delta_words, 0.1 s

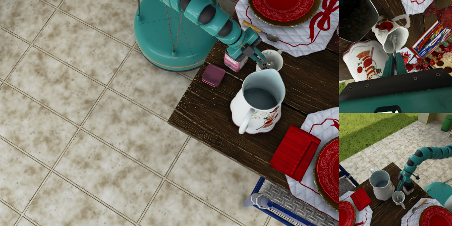R 202 1321 578, 65 72 -23, 71 -47 52, 7. Camera 1488, -9 96 28, 100 9 0

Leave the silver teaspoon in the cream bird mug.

R right 10 down 8 away 5 tipnear 11 ccw 14 tipleft 5 close 7
